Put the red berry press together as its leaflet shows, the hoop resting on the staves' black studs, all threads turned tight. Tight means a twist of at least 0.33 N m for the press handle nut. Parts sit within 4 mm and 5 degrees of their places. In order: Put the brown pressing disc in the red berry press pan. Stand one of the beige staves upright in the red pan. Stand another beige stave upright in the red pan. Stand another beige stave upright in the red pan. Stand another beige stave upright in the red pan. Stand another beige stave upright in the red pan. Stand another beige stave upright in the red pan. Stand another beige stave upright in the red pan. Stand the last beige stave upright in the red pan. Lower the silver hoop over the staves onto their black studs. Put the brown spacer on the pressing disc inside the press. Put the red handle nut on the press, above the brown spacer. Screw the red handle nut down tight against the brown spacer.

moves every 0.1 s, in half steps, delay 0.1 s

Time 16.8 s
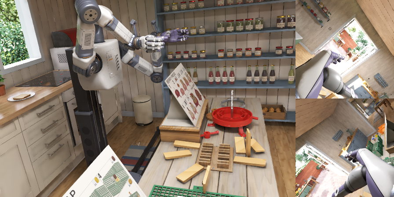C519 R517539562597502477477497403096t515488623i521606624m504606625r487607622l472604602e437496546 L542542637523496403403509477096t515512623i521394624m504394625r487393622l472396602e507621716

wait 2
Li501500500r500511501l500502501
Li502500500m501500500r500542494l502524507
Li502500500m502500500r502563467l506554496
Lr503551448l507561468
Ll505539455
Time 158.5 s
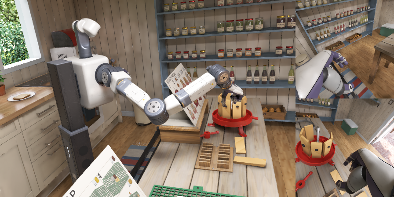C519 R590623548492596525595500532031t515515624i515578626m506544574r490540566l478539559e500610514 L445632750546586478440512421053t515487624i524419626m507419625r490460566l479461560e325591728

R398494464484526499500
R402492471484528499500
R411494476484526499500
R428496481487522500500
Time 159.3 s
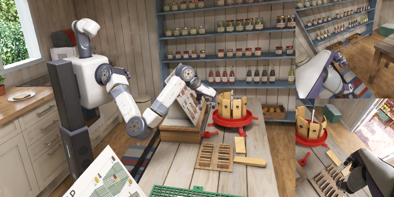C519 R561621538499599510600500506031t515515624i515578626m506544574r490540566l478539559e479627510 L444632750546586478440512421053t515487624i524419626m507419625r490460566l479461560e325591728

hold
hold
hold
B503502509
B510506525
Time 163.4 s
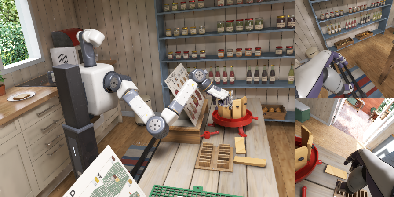C519 R588634558515598510590491456033t515514624i515580626m506544574r490540566l478539559e499638532 L427647764548586485451512413053t515487624i524419626m507419625r490460566l479461560e312607725

R540528467499538491500
R538530466499540491500
R534530465500540494500
R533528462502540492500
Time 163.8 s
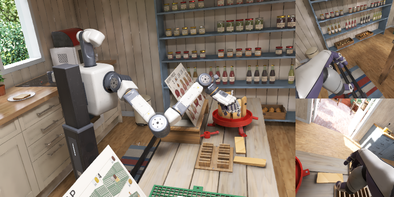C519 R596640551522597504573486433033t515514624i515580626m506544574r490540566l478539559e502638533 L427647764548586485451512413053t515487624i524419626m507419625r490460566l479461560e312607725

R530528459503540490500e513496506
R526530458505538491500e511496506
R523530455505538491500
R519528454507538490500
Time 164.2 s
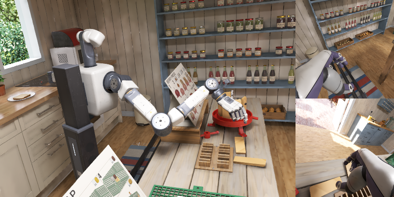C519 R603646542528596500550485415033t515514624i515580626m506544574r490540566l478539559e505637534 L427647764548586485451512413053t515487624i524419626m507419625r490460566l479461560e312607725

R516528455508538488500
R515530454508538488500
R511530451507536485500
R507528450507536483500
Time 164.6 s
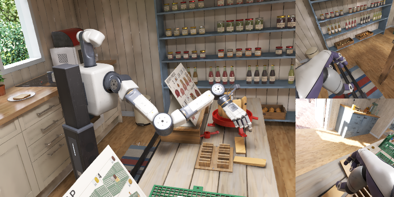C519 R607652532536593497523487404033t515514624i515580626m506544574r490540566l478539559e507638538 L427647764548586485451512413053t515487624i524419626m507419625r490460566l479461560e312607725

R503528451507536483500e501510509
R503528451507536483500e501508509
R503528451508534482500e503510511
R502526453506534481500e504510514
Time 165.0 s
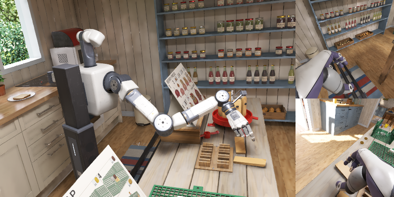C519 R608658521546588491497492400033t515514624i515580626m506544574r490540566l478539559e507641540 L427647764548586485451512413053t515487624i524419626m507419625r490460566l479461560e312607725

R502528453504536480500
R502528453502536482500
R502530454502536482500
R502530461499534483500
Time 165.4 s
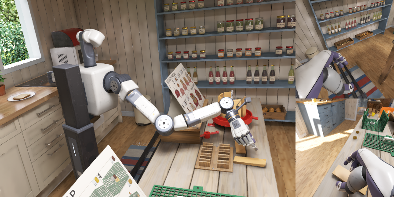C519 R609663511554582481471497404033t515514624i515580626m506544574r490540566l478539559e508642543 L427647764548586485451512413053t515487624i524419626m507419625r490460566l479461560e312607725

R503532471498528487500
R501530484499520491500
R500520494499512496500
hold
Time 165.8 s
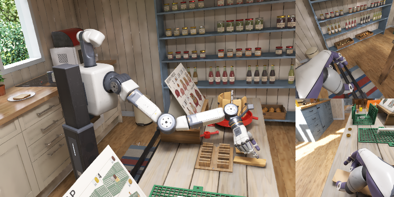C519 R609669505557577471454500411033t515514624i515580626m506544574r490540566l478539559e512643547 L427647764548586485451512413053t515487624i524419626m507419625r490460566l479461560e312607725

hold
hold
R508518496t500498500i500502500
R516536490
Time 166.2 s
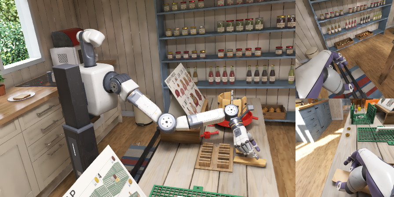C519 R610670505556577470453500412033t515514624i515580626m506544574r490540566l478539559e512643548 L427647764548586485451512413053t515487624i524419626m507419625r490460566l479461560e312607725

R518546489t500498500
R518542489t501506500i500495500
R513534493t501506500i500495500
R508520496t500505500i500495500
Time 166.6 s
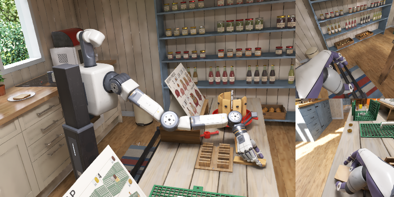C519 R613679503556577470453500412032t515515624i515579626m506544574r490540566l478539559e516641551 L427647764548586485451512413053t515487624i524419626m507419625r490460566l479461560e312607725

R503510497t500504500i500495500
R503504499i500495500
Rt500501500i500498500
Rt500504499i500495499m500500498r500500498l501500499
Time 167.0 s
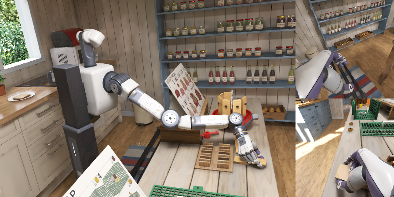C519 R614680503556577470453500412027t515518624i515576626m507544574r490540566l478539559e517640553 L427647764548586485451512413053t515487624i524419626m507419625r490460566l479461560e312607725

R503506499501502498500m500500497r500500497l501500497
R502504501t500506499i500494499m500500497
R499498502502500501500m500500497r500500497
R497486503503500505500m500500497r500500497l500501498
R492466504504500508500m500500497
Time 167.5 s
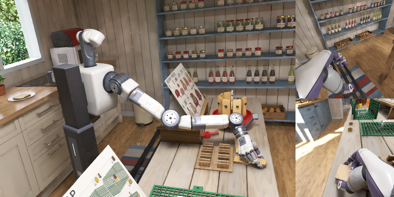C519 R614680503556577470452500412027t515518624i515575625m507544570r490540563l479539556e517640553 L427647764548586485451512413053t515487624i524419626m507419625r490460566l479461560e312607725

R487448507505500510500
R482430509510498516500r499501499l500500499e501478477
R479418512512496521500
R481410515512492523500
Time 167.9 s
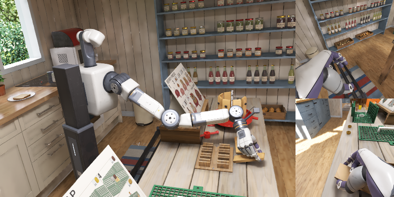C519 R611671504550583474453500412027t515518624i515575625m507544568r490540561l479540555e517638550 L427647764548586485451512413053t515487624i524419626m507419625r490460566l479461560e312607725

R482410517510486522500
R484418518509478519500
R486426519507472517500
R490442520504468514500
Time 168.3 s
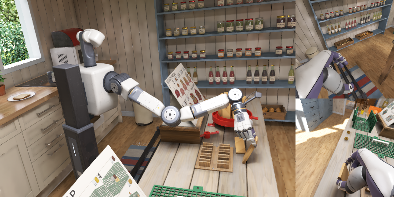C519 R607653508539591484462500408027t515518624i515575625m507544567r490541560l479540554e518632546 L427647764548586485451512413053t515487624i524419626m507419625r490460566l479461560e312607725

R493452521503464511500
R495464522501460509500
R498468520502460507500e485502483
R498474518501464504500e486502483
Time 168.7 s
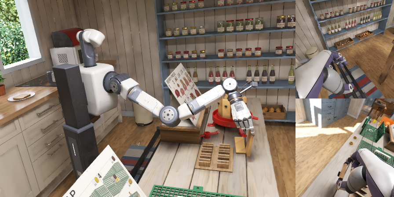C519 R605642513533594495487500401027t515518624i515575625m507544567r490541560l479540554e516631542 L427647764548586485451512413053t515487624i524419626m507419625r490460566l479461560e312607725

R499474516499466504500
R500480515501472504500
R499484510501478503500
R499490508499484502500
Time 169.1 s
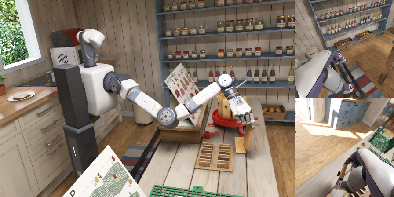C519 R604638517530595503511500401027t515518624i515575625m507544567r490541560l479540554e514631539 L427647764548586485451512413053t515487624i524419626m507419625r490460566l479461560e312607725

R499494504499490502500
R501496503
hold
hold
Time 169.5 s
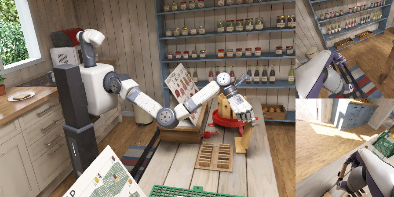C519 R604636518528596506519500402027t515518624i515575625m507544567r490541560l479540554e513631539 L427647764548586485451512413053t515487624i524419626m507419625r490460566l479461560e312607725

hold
R498498499 L500498500
R498490499e498492499 L500492500e500488500
R500480500e498480499 L500480500e500478500
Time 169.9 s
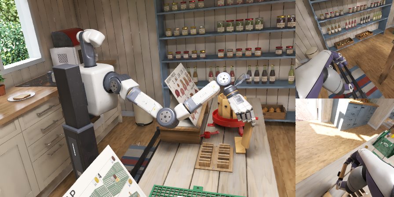C519 R604636518528596506519500402027t515518624i515575625m507544567r490541560l479540554e513631539 L427647764548586485451512413053t515487624i524419626m507419625r490460566l479461560e312607725

R500470500e498468499 L500470500e500468500
R500462500e498462499 L500462500e500462500
R500452500e500456500 L500452500e500456500
R500446500e503452499 L498448499e500454500
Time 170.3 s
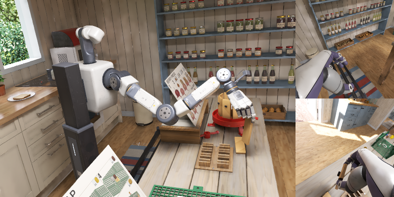C519 R604630518528596506519500402027t515518624i515575625m507544567r490541560l479540554e513625539 L427641764548586485451512413053t515487624i524419626m507419625r490460566l479461560e312601726

R500450500e503454499 L500452500e500456500
R500462500e500462500 L500462500e500462500
R500462500e500464500 L500462500e500462500
R500464500e498466499 L500464500e500464500
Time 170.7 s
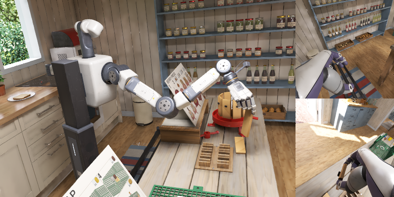C519 R604621518528596506519500402027t515518624i515575625m507544567r490541560l479540554e514616539 L427632764548586485451512413053t515487624i524419626m507419625r490460566l479461560e312592726

R500464500e498466499 L500464500e500466500
R500468500e497466501 L500468500e500466500
R500462500e497462501 L500462500e500462500
R500460500e498460499 L500462500e500460500
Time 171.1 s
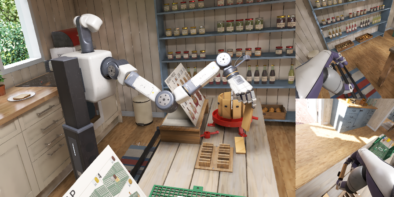C519 R604612518528596506519500402027t515518624i515575625m507544567r490541560l479540554e514608539 L427624764548586485451512413053t515487624i524419626m507419625r490460566l479461560e312584726

R500458500e498460499 L500460500e500460500
R498458499e500460500 L500460500e500460500
R500460500e500460500 L500460500e500458500
R500462500t499505500i501495500r500501499e498462499 L500460500e500460500
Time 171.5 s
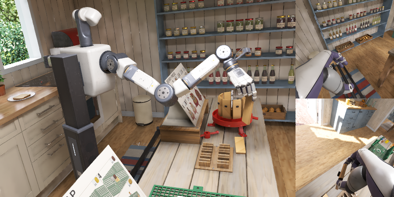C519 R604604518528596506519500402027t515518624i515575625m507544567r490541560l479540554e514600539 L427615764548586485451512413053t515487624i524419626m507419625r490460566l479461560e312576726

R500464500e498462499 L500462500e500462500
R500460500e499462502 L500462500e500462500
R500458500e499460502 L500460500e500458500
R500458500e500460500 L500458500e500458500
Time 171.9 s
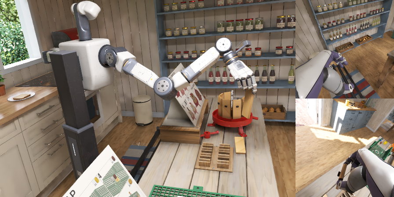C519 R604596518528596506519500402027t514518624i515575626m507544567r490542560l479540554e514592539 L427607764548586485451512413053t515487624i524419626m507419625r490460566l479461560e312567726

R500460500t501505499i501496499e498460499 L500460500e500460500
R500460500e498460499 L500460500e500460500
R500458500r500500501e498458499 L500458500e500458500
R500460500i500495499e498460499 L499460502e500458500
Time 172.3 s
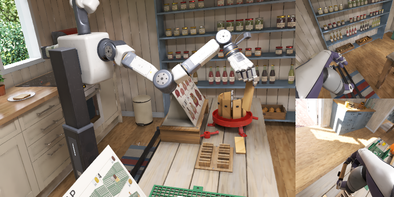C519 R604587518528596506519500402027t514518624i516575625m507544567r490542560l479540554e514583539 L427598764548586485451512413053t515487624i524419626m507419625r490460566l479461560e312559726

R500464500t501505500e497464501 L499466502e500462500
R500474500e496470501 L500476500e500468500
R499486502r500500499e496482501 L500486500
L500496500
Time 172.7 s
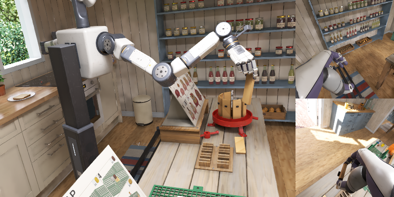C519 R604580518528596506519500402027t514518624i515575625m507544567r490542560l479540554e513575539 L427591764548586485451512413053t515487624i524419626m507419625r490460566l479461560e312551726

hold
hold
hold
hold
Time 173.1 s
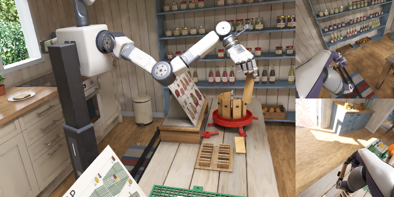C519 R604580518528596506519500402027t515518625i515575625m507544567r490542560l479540554e513574539 L427591764548586485451512413053t515487624i524419626m507419625r490460566l479461560e312550726

R500498506
R501498517
R502498534499498504500
R503498551498498506500
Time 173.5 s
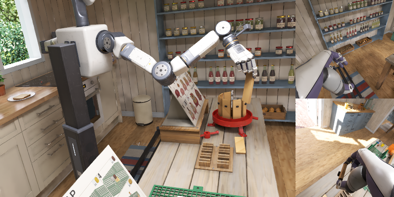C519 R604579519528596506519500402027t515518625i515575625m507544567r490542560l479540554e513574539 L427591764548586485451512413053t515487624i524419626m507419625r490460566l479461560e312550726

R506498567498498508500
R506500580499496510500
R507498590499496510500
R507498597499496510500e528472517
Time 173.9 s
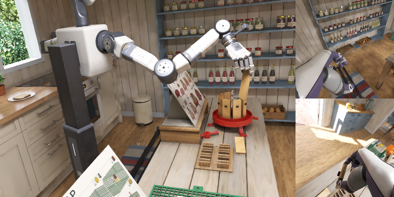C519 R605579533523597505521500402027t515518625i515575625m507544567r490542560l479540554e516572542 L427591764548586485451512413053t515487624i524419626m507419625r490460566l479461560e312550726

R509500597499494510500
R512500596499492510500
R515502597499490510500
R520504596499488510500
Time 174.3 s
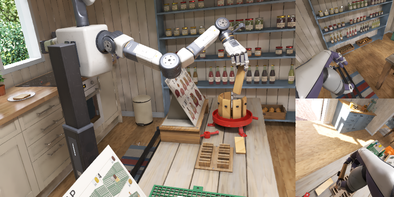C519 R607580553516599504525499403027t515518625i515575625m507544567r490542560l479540554e523567547 L427591764548586485451512413053t515487624i524419626m507419625r490460566l479461560e312550726

R522508595499486510500
R525508594497484510500
R529508595498482508500
R533508594498480508500
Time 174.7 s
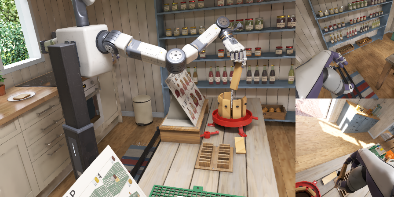C519 R611581573508600503534500406027t515518625i515575625m507544567r490542560l479540554e530565559 L427591764548586485451512413053t515487624i524419626m507419625r490460566l479461560e312550726

R534508592498480508500
R536510593496478507500t501506499
R538512592496476505500
R539514590496476505500
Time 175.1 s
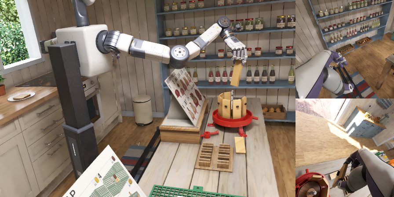C519 R617583592502600501547500412027t515518625i515575625m507544567r490542560l479540554e535564577 L427591764548586485451512413053t515487624i524419626m507419625r490460566l479461560e312550726

R539516590496474505500
R537520587496474505500
R533528580496476505500
R528538570497478503500
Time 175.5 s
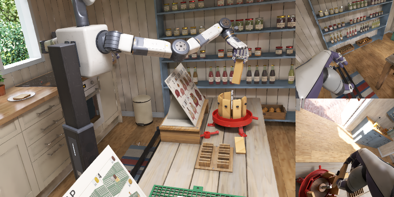C519 R625586611497600498563500422026t515518624i515575625m507544567r490542560l479540554e538558596 L427591764548586485451512413053t515487624i524419626m507419625r490460566l479461560e312550726

R521550553497482501500
R511560537498486499500
R501570515501490498500
R493578502503494499500
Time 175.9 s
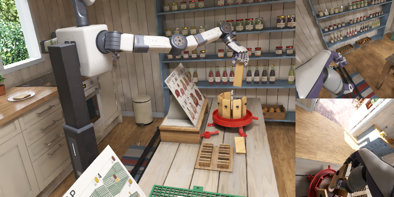C519 R629596623496600495573500431026t515518624i515575625m507544567r490542560l479540554e537554608 L427591764548586485451512413053t515487624i524419626m507419625r490460566l479461560e312550726

R487578488503496499500
R485574483503498497500
R481572479503500497500
R483564482505500497500
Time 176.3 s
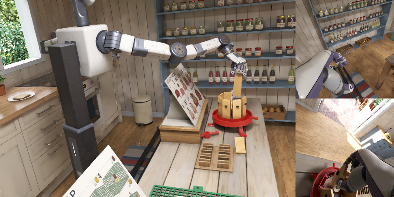C519 R627612622497600496575500434026t515518624i515575625m507544567r490542560l479540554e535566602 L427591764548586485451512413053t515487624i524419626m507419625r490460566l479461560e312550726

R486552485505500497500e489534463
R489540488503500497500
R492526491503500497500
R495518496
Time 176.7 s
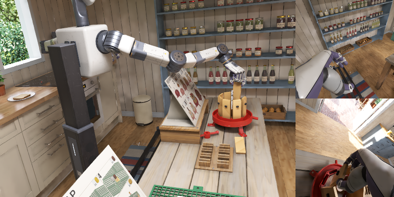C519 R624624618500600499575500434026t515518624i515575625m507544567r490542560l479540554e532574595 L427591764548586485451512413053t515487624i524419626m507419625r490460566l479461560e312550726

R499508497
hold
hold
hold
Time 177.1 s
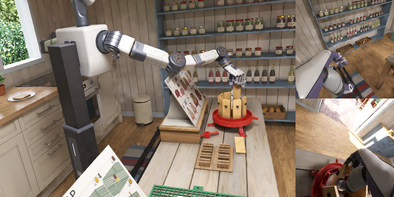C519 R624626618500600500575500434026t515518624i515575625m507544567r490542560l479540554e531576593 L427591764548586485451512413053t515487624i524419626m507419625r490460566l479461560e312550726

hold
Re504490493
Re508484488
hold
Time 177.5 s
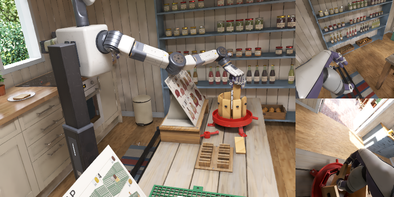C519 R624626618500600500575500434026t515518624i515575625m507544567r490542560l479540554e532576593 L427591764548586485451512413053t515487624i524419626m507419625r490460566l479461560e312550726

hold
hold
R499502502506500495500
R499504502511500491500
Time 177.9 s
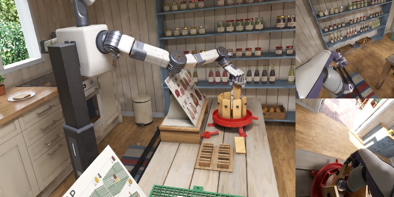C519 R624626618500600500575500434026t515518624i515575625m507544567r490542560l479540554e532574592 L427591764548586485451512413053t515487624i524419626m507419625r490460566l479461560e312550726

R500506500512500487500
R502506501512500487500
R501508503514500488500
R501506503514500490500
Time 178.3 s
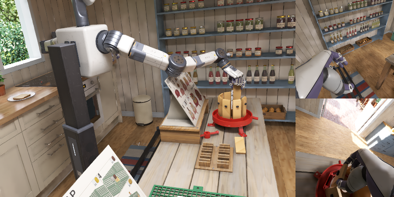C519 R624627619508599508575499434026t515518624i515575625m507544567r490542560l479540554e531578586 L427591764548586485451512413053t515487624i524419626m507419625r490460566l479461560e312550726

R499504502508500494500
hold
hold
Re503494497
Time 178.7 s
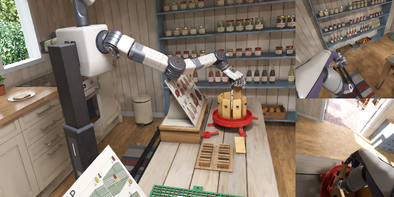C519 R624628619513598515575500434026t515518624i515575625m507544567r490542560l479540554e529579582 L427591764548586485451512413053t515487624i524419626m507419625r490460566l479461560e312550726

R500498500e507486492
Re509482490
Re509482490
hold
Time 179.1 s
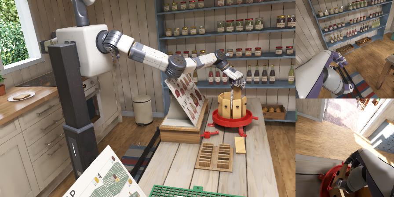C519 R625628619513598514575500434026t515518624i515575625m507544567r490542560l479540554e530577581 L427591764548586485451512413053t515487624i524419626m507419625r490460566l479461560e312550726

hold
hold
Rt500507499i501493499
R501504503t500509499i501491499m500500498r500501498l500501499
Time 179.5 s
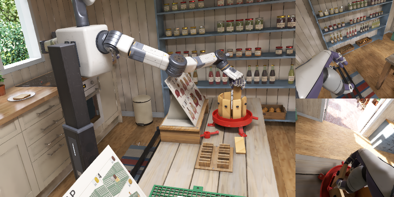C519 R624628619513598514575500434026t515518624i515575625m507544567r490542560l479540554e531576580 L427591764548586485451512413053t515487624i524419626m507419625r490460566l479461560e312550726

R505508504t500510499i501490499m500500497l500501498
R505510506499500497500r500501497
R505508506m500501498l500501498
R501510503m500501498
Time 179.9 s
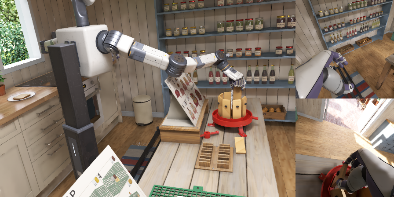C519 R625629620513598514575500434026t515519624i515575625m507544565r490542558l478541552e531576582 L427591764548586485451512413053t515487624i524419626m507419625r490460566l479461560e312550726

R500510500
R499510497
R497508495
R494504494
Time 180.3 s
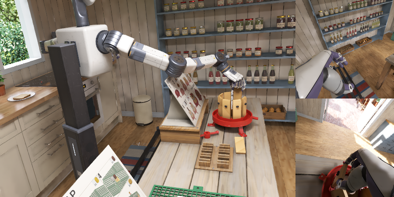C519 R625631620514598514575499434026t515519625i515575625m507545563r490543556l478542551e531577583 L427591764548586485451512413053t515487624i524419626m507419625r490460566l479461560e312550726

R492502493
R492502491
R494502492
R495506494
